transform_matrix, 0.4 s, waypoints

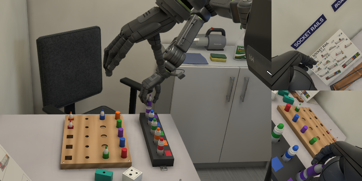R 363 -330 101, -2 -1 -100, 96 27 -2, 23, tips 13 22 104, 20 57 105, 5 58 105, -8 35 48, -18 34 43. L 528 265 487, 0 0 -100, -100 0 0, 81, tips 13 10 103, 18 -89 104, 3 -90 105, -11 -90 102, -24 -88 86. Base. Camera 621 836 720, -15 -89 -43, -99 13 7
right matrix: -0.271 0.962 -0.017 0.363 0.963 0.271 -0.007 -0.330 -0.002 -0.019 -1.000 0.101; gripper: 0.023; thumb: 0.013 0.022 0.104; index: 0.020 0.057 0.105; middle: 0.005 0.058 0.105; ring: -0.008 0.035 0.048; little: -0.018 0.034 0.043
left matrix: 0.000 -1.000 -0.001 0.528 -1.000 0.000 0.000 0.265 0.000 0.001 -1.000 0.487; gripper: 0.081; thumb: 0.013 0.010 0.103; index: 0.018 -0.089 0.104; middle: 0.003 -0.090 0.105; ring: -0.011 -0.090 0.102; little: -0.024 -0.088 0.086
base: 0.000 0.000 0.000

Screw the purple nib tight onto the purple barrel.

right matrix: -0.695 0.719 -0.004 0.365 0.719 0.695 -0.002 -0.331 0.001 -0.004 -1.000 0.102; gripper: 0.027; thumb: 0.013 0.019 0.104; index: 0.020 0.059 0.105; middle: 0.005 0.059 0.105; ring: -0.008 0.034 0.054; little: -0.018 0.033 0.049
left matrix: 0.000 -1.000 -0.003 0.529 -1.000 0.000 -0.001 0.265 0.001 0.003 -1.000 0.486
